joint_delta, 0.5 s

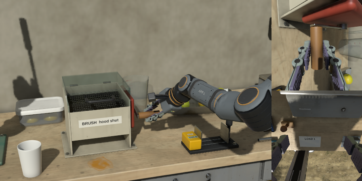R joints 56 0 60 0 -116 0, 640 -216 241, 0 0 -100, 0 -100 0, 106. L joints -1 49 86 17 -43 113, 568 576 118, 66 41 -63, 69 0 73, 23. Torso joints 877. Camera -664 943 645, 92 -24 -32, -25 -97 -1

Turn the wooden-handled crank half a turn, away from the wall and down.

R502499496499502500500 L642346253398688430494
